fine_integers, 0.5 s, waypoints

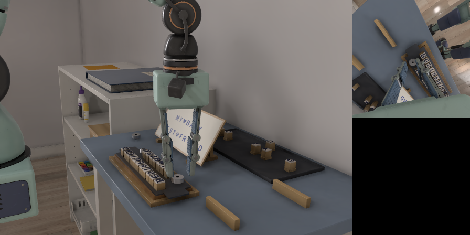R 365 -100 59, 0 0 -100, -96 29 0, 29. Base. Camera 59 -674 333, 44 86 -26, 89 -46 0
36489,-10033,5950,-18658,25258,-68,2923,0,0,0

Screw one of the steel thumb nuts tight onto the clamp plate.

36731,-10163,5890,-29321,11302,17,2925,-7,-24,-1
